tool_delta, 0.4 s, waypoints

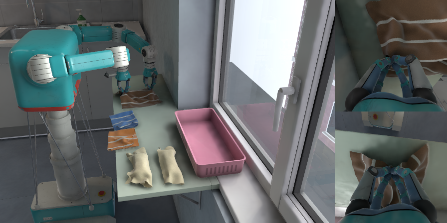R -254 712 1599, 0 100 -1, 48 0 88, 8, tips 0 -10 123, 7 0 123, 0 11 123, -7 0 123. L -105 710 1641, 0 100 -1, -49 -1 -87, 5, tips 0 11 121, 1 0 123, 0 -7 122, -11 0 121. Base. Camera 768, 0 47 88, 100 1 0

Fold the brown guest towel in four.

R501497456500499499492t500521486i471500477m500469475r530500475 L500501457500499499495t500482488i472500474m500529476r528500481 B500500500
